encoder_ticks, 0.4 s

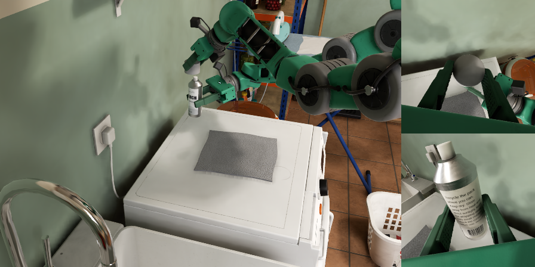R joints 33 -2 42 27 109 -88 96, 555 -318 134, 69 69 -21, 71 -71 0, 45. L joints -49 32 20 48 142 72 7, 549 -300 271, 61 -30 -73, -43 -90 0, 48. Torso joints 493. Camera 191 810 747, 24 -81 -53, -96 -29 2
2420,2026,2528,2357,3287,1047,3136,45,1489,2415,2272,2598,3667,2866,2124,48,493

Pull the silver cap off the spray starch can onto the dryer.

2420,2026,2528,2358,3287,1047,3136,35,1541,2274,2290,2697,3683,2833,2124,39,493
